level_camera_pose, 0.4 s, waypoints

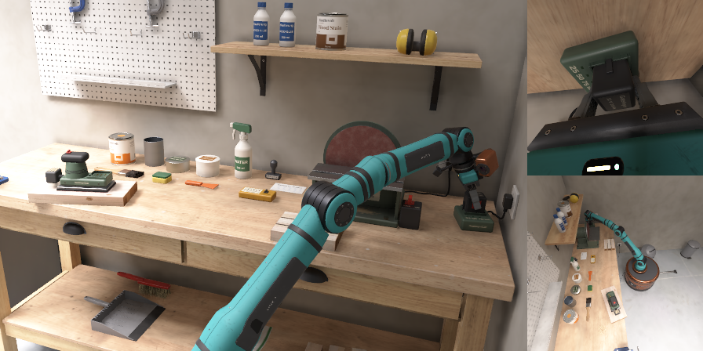R 712 622 1509, 39 92 -6, 15 -1 99, 57. Camera 698, 1 34 94, 100 -2 0
R678656627539592494515499599057

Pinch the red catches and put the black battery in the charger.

R678657627538592494516500599047
